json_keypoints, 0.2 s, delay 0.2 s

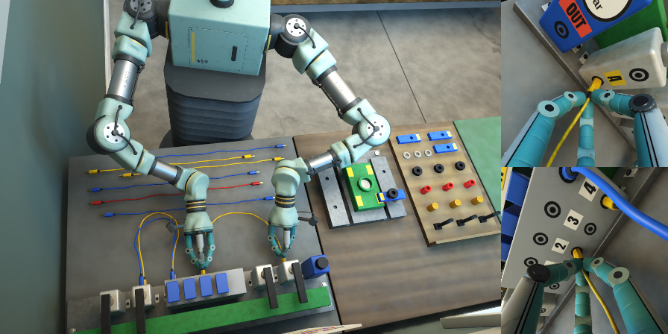R 670 16 41, 94 20 -29, -28 -6 -96, 1, tips 0 -11 146, 6 2 149, -8 1 149. L 619 255 42, 79 8 -61, 61 6 79, 6, tips 0 19 144, 6 -3 148, -8 -1 149. Base. Camera 870 22 1134, -43 10 -90, -4 99 13
{"right": {"points": [558.1, -8.1, 75.7, 673.5, 16.5, 51.1, 667.5, 15.2, 30.9], "thumb": [0.0, -10.6, 145.8], "index": [6.5, 1.5, 148.8], "middle": [-8.2, 1.4, 148.6]}, "left": {"points": [524.4, 246.1, 115.7, 626.7, 256.0, 52.4, 610.8, 254.4, 31.8], "thumb": [0.0, 18.6, 144.1], "index": [5.6, -3.3, 148.2], "middle": [-8.0, -1.0, 149.0]}, "base": [0.0, 0.0, 0.000]}

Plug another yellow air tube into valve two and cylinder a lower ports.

{"right": {"points": [556.8, -8.1, 75.5, 673.2, 16.9, 54.4, 665.0, 15.1, 26.9], "thumb": [0.0, 1.4, 138.8], "index": [-16.5, -9.5, 132.7], "middle": [15.8, -8.6, 132.6]}, "left": {"points": [524.5, 246.2, 116.1, 632.3, 256.6, 59.8, 605.2, 253.9, 24.9], "thumb": [0.0, 34.9, 146.5], "index": [10.8, -6.9, 148.1], "middle": [-13.3, -5.8, 149.1]}}
